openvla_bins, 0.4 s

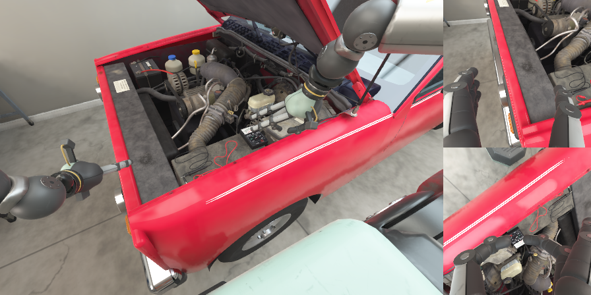R 191 -50 572, -22 58 79, -98 -15 -16, 18, tips 0 -19 129, 23 103 129, 0 17 130, -23 103 129. L -361 57 563, -14 -13 98, 98 -14 12, 126, tips 0 76 145, 23 -74 147, 0 -74 147, -23 -74 147. Base. Head -25 48. Camera 1648, 0 -67 -74

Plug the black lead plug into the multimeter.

133 140 134 119 118 158 36 128 128 128 128 128 128 128 128 128 128 128 128 128 128 128 128 128 128 255 128 128 128 128 128 128 128 128 128 128 128 128 128 128 128 128 128
